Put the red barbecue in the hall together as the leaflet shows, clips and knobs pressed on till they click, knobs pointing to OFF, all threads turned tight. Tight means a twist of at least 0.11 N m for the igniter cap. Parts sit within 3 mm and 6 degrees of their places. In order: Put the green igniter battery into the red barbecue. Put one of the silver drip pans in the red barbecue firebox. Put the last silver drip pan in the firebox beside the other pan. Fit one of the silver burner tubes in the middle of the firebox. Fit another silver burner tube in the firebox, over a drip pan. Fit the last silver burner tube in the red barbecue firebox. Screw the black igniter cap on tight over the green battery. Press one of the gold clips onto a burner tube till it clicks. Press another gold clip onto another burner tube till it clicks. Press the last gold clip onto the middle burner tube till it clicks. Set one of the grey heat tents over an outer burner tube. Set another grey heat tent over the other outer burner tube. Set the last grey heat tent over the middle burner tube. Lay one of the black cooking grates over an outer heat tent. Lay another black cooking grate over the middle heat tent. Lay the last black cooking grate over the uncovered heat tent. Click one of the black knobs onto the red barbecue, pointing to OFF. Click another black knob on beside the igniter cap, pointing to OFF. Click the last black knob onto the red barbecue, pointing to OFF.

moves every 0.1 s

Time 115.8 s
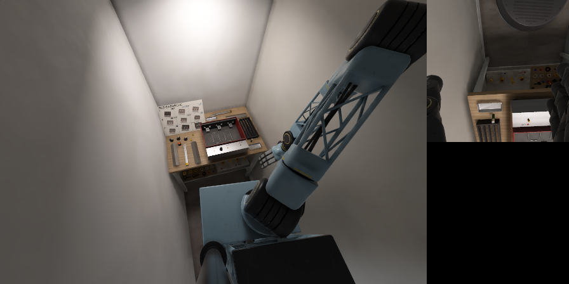C557 R602717352500600500401500488152t500408676i530590678m500590678r470590678e596533340

hold
B505500500
B518500500
B534500500
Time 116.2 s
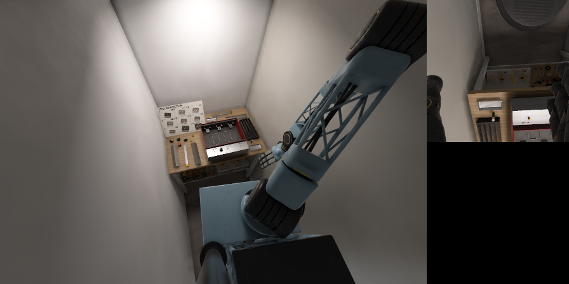C557 R602717353500600501401500488152t500408676i530590678m500590678r470590678e596533340

B546500499
B552500499
B550500499
B540500499
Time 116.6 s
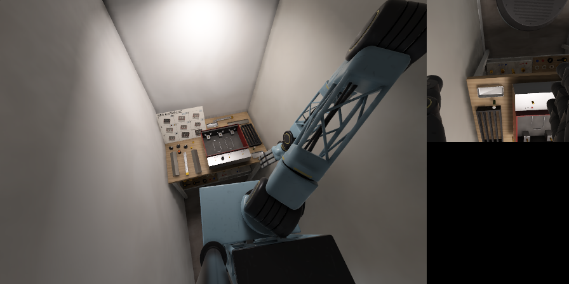C558 R602717352500600500401500488152t500408676i530590678m500590678r470590678e596533337

B525500500
hold
hold
hold
